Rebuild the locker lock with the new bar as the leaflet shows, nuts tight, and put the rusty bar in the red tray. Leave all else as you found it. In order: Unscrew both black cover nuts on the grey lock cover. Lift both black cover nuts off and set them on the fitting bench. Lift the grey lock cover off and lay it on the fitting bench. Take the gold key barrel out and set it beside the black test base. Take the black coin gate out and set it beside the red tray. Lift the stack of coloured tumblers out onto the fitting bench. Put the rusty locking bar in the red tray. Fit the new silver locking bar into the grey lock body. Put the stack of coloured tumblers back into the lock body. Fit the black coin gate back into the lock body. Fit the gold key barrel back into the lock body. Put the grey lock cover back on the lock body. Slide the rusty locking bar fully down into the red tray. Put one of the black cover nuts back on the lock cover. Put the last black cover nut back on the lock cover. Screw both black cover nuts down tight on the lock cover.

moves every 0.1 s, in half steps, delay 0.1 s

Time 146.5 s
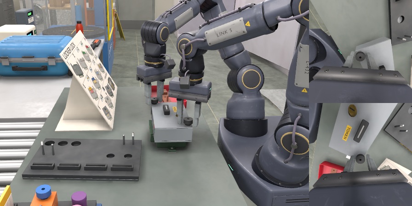C523 R498605493500600500441500419036e545524552 L522605455500600500400500507037e578513411

R501500499500392500500 L501500499500386500500
R501498499499392501500 L503500500500388500500
R501498499499396501500 L503498500500392500500
R501498501500436500500 L503498500500432500500
R501500501500476500500
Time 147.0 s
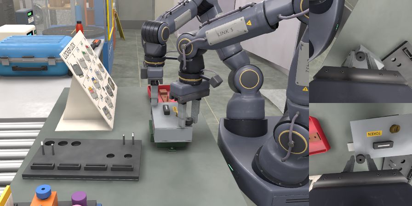C523 R498605494500600500513500401036e542527555 L523605455500600500425500434037e579513413

L501500499499496501500
R503498500
L501498501500500500500
hold
hold
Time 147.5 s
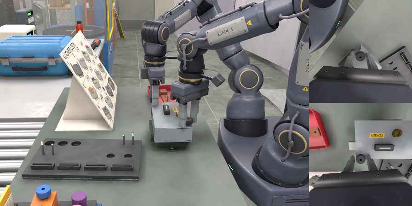C523 R498605494500600500515500401036e542527556 L522605455500600500426500432037e579513413

R503500500500500500464 L501500499500500500463
hold
hold
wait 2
R501498501501508501500 L501498499500508500500
R501498501501544501500 L501498499500546500500
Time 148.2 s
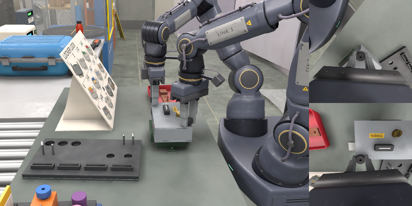C523 R498605493500600500510500401025e542526555 L522605455500600500423500436025e579513413

R501498501500584500500 L501498499500588500500
R501498501500606500500 L501498499500612500500
R501498501501608499500 L501498499500614500500
R501498501500612500500 L501498499500616500500
R501498501500610500500 L501498499500614500500
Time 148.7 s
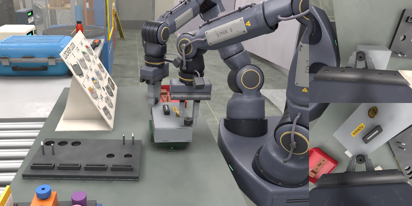C523 R498605493500600500426500433025e545523552 L523605455500600500404500528025e578513411

R501498501501610499500 L501498499500616500500
R501498501500608500500e506494489 L501498499500614500500
R501498501500612500500 L501498499500616500500
R501498501500612500500 L500498500500616500500
R501498501500608500500 L500498500500614500500
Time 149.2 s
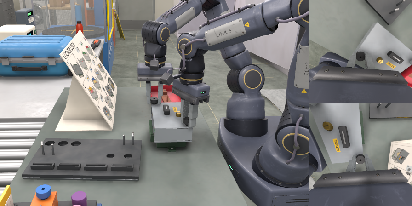C523 R498605493500600500401499515025e548521548 L523605455500600500465500594025e577514409

R501498501500610500500 L500498500500614500500
R501498501500610500500 L500498500500616500500
R501498501500610500500 L500498500500614500500
R501498501500612500500 L500498500500616500500
R501498501500612500500 L500498500500616500500
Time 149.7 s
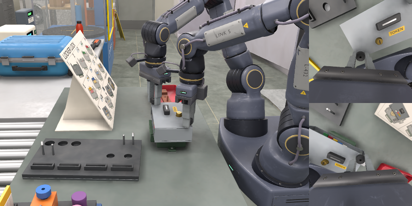C523 R498605493500600501457499590025e550519545 L523605455500600500561500579025e576515407

R501498501499610501500 L500498500500618500500
R501498501499610501500 L500498500500618500500
R501498501500608500500 L501498501500614500500
R501498501499608501500 L501498501500612500500
R501498501499610501500 L501498501500614500500
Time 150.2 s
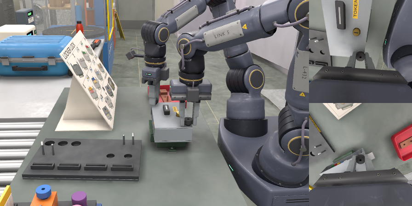C523 R498605493500600500551500586025e553517541 L523605455500600500599500488025e574516405

R501498501500610500500 L501498501500616500500
R501498501500608500500 L501498501500614500500
R500498500501608501500 L501498501500614500500
R500498500501612501500 L501498501500616500500
R500498500501612501500 L503498500500616500500
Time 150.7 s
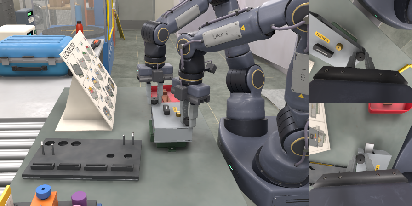C523 R498605493500600500600500505025e555516537 L522606455500600500541500409025e573517403

R500498500501610501500 L503498500500616500500
R501498501501600501500e505498493 L503498500500606500500
R501498501501568501500 L503498500500572500500
hold
R501498501501504501500
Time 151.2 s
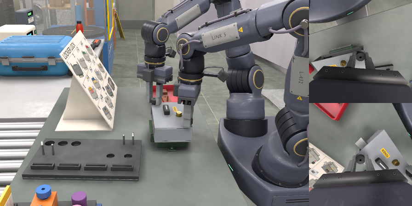C523 R498605493500600500580500440025e556515536 L522606455500600500470500405025e571518401

hold
R501498501501500501511 L503498500500500500511
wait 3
R500498500500492500500 L503498500500492500500
R501500499500456500500 L500498500500456500500
R503500500500416500500 L500500500500418500500
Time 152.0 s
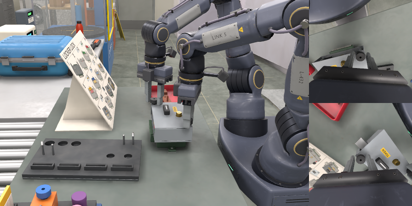C523 R498605493500600500587500451036e556515536 L522605455500600500482500402036e572518401

R503498500500396500500 L501500501500396500500
R503498500500392500500 L503498500500392500500
R501498501500392500500 L503498500500392500500
R503500500500392500500 L503500500500392500500
R501498499500390500500 L501500501500390500500
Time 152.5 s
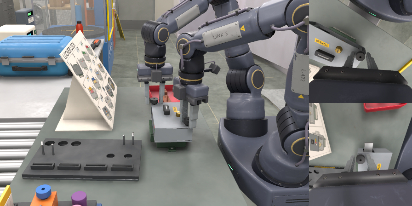C523 R498605494500600500594500533036e554517540 L523605455500600500562500422036e573516403

R501498499500390500500 L501498501500390500500
R501498501500392500500 L500498500500390500500
R501500501500390500500 L501498499500388500500
R503500500500390500500 L503500500500390500500
R503500500500390500500 L503500500500392500500
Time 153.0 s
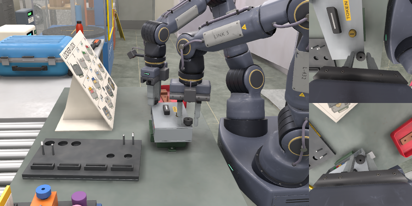C523 R498605494500600500515500599036e552518543 L522605455500600500598500519036e575515405

R503498500500390500500 L503498500500390500500
R503498500500390500500 L503498500500390500500
R500498500500392500500 L501498501500392500500
R500500500500392500500 L500500500500392500500
R503500500500388500500 L500500500500388500500
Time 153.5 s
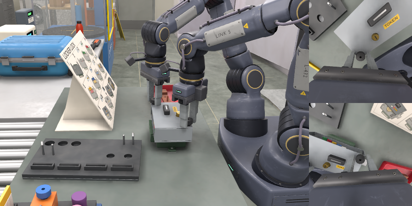C523 R498605494500600500433500574036e549520546 L522605455500600500548500588036e576515407

R503498500501390501500 L503500500500390500500
R503498500501390501500 L503498500500390500500
R501498501500392500500e484512518 L503498500500392500500
R501500501500392500500 L503498500500392500500
R500500500500392500500 L501500501500392500500
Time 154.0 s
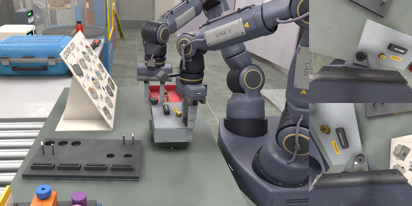C523 R498605494500600500403500475036e546522550 L522605455500600500445500583036e577514409

R504498499500392500500 L501500499501392501500
R503498500500390500500 L501498499501390501500
R503498500500390500500 L503498500500390500500
R501500499500390500500 L501498501500390500500
R500500500500392500500 L503500500500390500500
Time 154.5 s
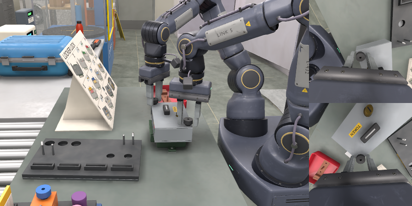C523 R498605494500600500457500409036e543525554 L522605455500600500401500511036e578513411

R501498501500398500500 L503500500500398500500
R503498500500432500500 L503500500500432500500
hold
L501498499
hold
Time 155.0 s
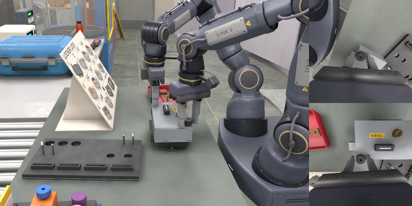C523 R498605494500600500515500401036e541527555 L522606455500600500411500454036e579513412

R500498500500500500464 L501498499500500500464
hold
hold
hold
hold
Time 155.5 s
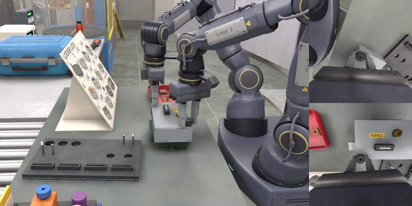C523 R498605493500600500515500401025e541527555 L523605455501600500411500454025e579513412

hold
R503500500501508501500 L500498500501508501500
R503500500501544501500 L500500500501544501500
R503500500501584501500 L500500500501584501500
R503500500500604500500 L500500500501606501500
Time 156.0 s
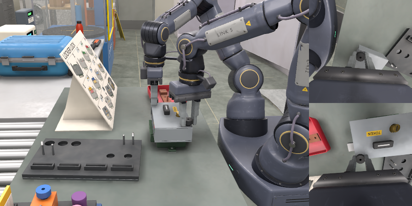C523 R498605493500600500484500401025e542525554 L523605455500600500402500482025e578513411

R503500500500606500500 L501500501501608501500
R503500500501608501500 L501500501501608501500
R503500500501610501500 L501500501501608501500
R503500500500610500500 L501500501501610501500
R503500500500610500500 L501500501501612501500
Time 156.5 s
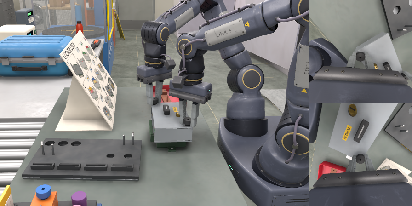C523 R498605494500600500410500457025e546522550 L522606455500600500430500571025e577514410

R501500499500610500500e508494490 L501500501500610500500
R501500499500610500500 L503500500500610500500
R501500499501610501500 L503500500500610500500
R501500499501608501500 L503500500500608500500
R500500500501610501500 L503500500500610500500
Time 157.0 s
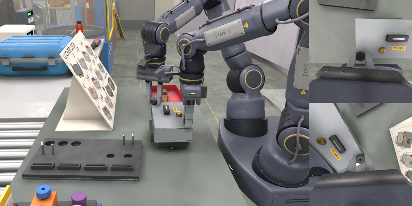C523 R498605494500600500414500552025e549520547 L522606455500600500521500598025e576515408

R500500500501608501500 L503500500500608500500
R500500500501610501500 L503500500500610500500
R500500500501610501500 L501500499500610500500
R500500500501610501500 L501500499500610500500
R499500501501608501500 L501500499500608500500
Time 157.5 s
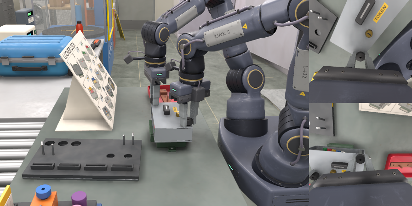C523 R498605493500600500505500600025e552518543 L522606455500600500596500528025e575515406

R499500501501610501500 L501500499500610500500
R499500501501610501500 L501500499500610500500
R499500501500610500500 L501500499500610500500
R499500501500610500500 L501500499500610500500
R500500503500610500500 L501500499500610500500
